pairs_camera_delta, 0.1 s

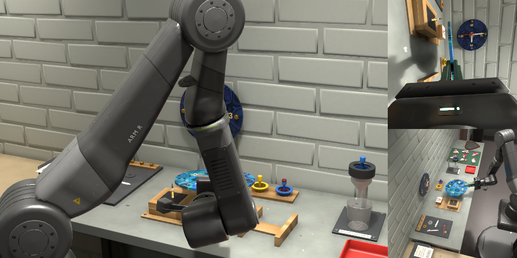R 41 135 1210, 10 -17 98, -1 -99 -17, 6. Base. Camera 649, -4 -94 -33

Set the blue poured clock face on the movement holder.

position x=-45 y=-2 z=+23 rotation rx=+2.4 ry=-6.1 rz=-2.7 grip=-5
